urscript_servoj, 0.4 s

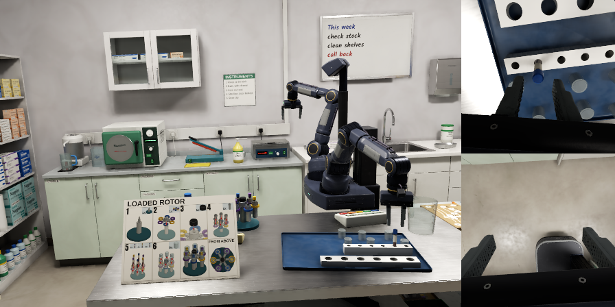R joints 43 -25 3 87 -25 92 41, 169 -493 423, 1 -28 -96, -100 -4 0, 110. L joints 82 35 -27 53 20 75 -35, 15 770 131, 0 0 -100, 93 -36 0, 36. Torso joints 589. Base. Camera 662 2105 690, -2 -98 -19, -100 3 -4
servoj([0.7512, -0.4333, 0.0444, 1.5188, -0.4405, 1.6066, 0.7081]) # right
rq_move(0) # right
servoj([1.4251, 0.6088, -0.4772, 0.9336, 0.3452, 1.3086, -0.6046]) # left
rq_move(171) # left
set_torso([0.589])
set_base([0.000, 0.000, 0.0000])

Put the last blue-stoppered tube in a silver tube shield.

servoj([1.4276, 0.6418, -0.4680, 0.9682, 0.3553, 1.2428, -0.6147]) # left
set_base([0.000, 0.000, -0.0003])
